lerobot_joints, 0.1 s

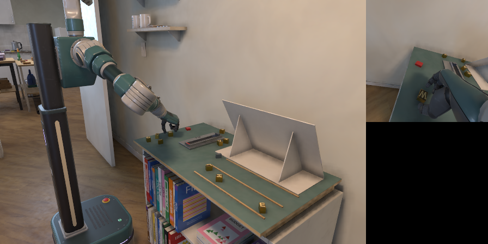R joints 18 68 -58 125 9 -55 98, 425 -196 89, 11 28 -95, 95 -32 1, 27, tips 15 17 124, 15 76 126, 6 44 74, -10 40 66, -21 39 60. Torso joints 654. Base. Camera -264 -1264 569, 55 77 -32, 81 -59 -1
{"j1.pos": 18.4, "j2.pos": 67.6, "j3.pos": -58.2, "j4.pos": 125.3, "j5.pos": 9.1, "j6.pos": -54.6, "j7.pos": 98.3, "grip.pos": 29, "thumb_x.pos": 15.1, "thumb_y.pos": 17.3, "thumb_z.pos": 124.4, "index_x.pos": 15.4, "index_y.pos": 76.0, "index_z.pos": 125.6, "middle_x.pos": 6.0, "middle_y.pos": 43.7, "middle_z.pos": 73.9, "ring_x.pos": -9.6, "ring_y.pos": 40.4, "ring_z.pos": 65.9, "little_x.pos": -21.4, "little_y.pos": 38.8, "little_z.pos": 59.9, "t1.pos": 653.7, "forward.pos": 0.0, "left.pos": 0.0, "turn_left.pos": 0.0}

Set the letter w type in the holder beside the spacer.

{"j1.pos": 17.9, "j2.pos": 66.3, "j3.pos": -58.6, "j4.pos": 123.7, "j5.pos": 8.0, "j6.pos": -53.6, "j7.pos": 97.9, "grip.pos": 28, "thumb_x.pos": 15.2, "thumb_y.pos": 17.2, "thumb_z.pos": 124.4, "index_x.pos": 15.3, "index_y.pos": 76.5, "index_z.pos": 125.6, "middle_x.pos": 6.1, "middle_y.pos": 43.9, "middle_z.pos": 73.5, "ring_x.pos": -9.7, "ring_y.pos": 40.4, "ring_z.pos": 66.0, "little_x.pos": -21.2, "little_y.pos": 38.7, "little_z.pos": 59.9, "t1.pos": 653.8, "forward.pos": 0.0, "left.pos": 0.0, "turn_left.pos": 0.0}
